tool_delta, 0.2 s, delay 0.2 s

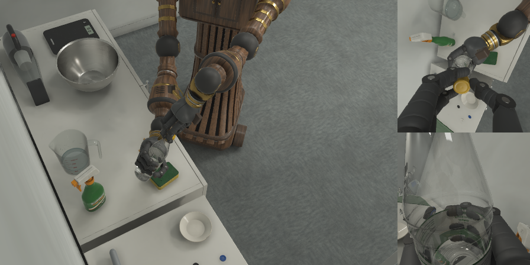R -93 1260 733, -14 -29 -95, -88 -40 25, 0, tips 0 -30 142, 23 -17 122, 0 -17 122, -23 -17 121. L -20 1161 812, -44 88 -18, 68 46 57, 23, tips 0 18 144, 23 1 141, 0 -23 147, -23 -15 146. Camera 1473, 5 82 58, 100 -6 0

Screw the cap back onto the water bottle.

R501500500500500500500t500504500i500494493m500494493r500494493 L499503500500501550485t500475488i500500500m500523492r500515494
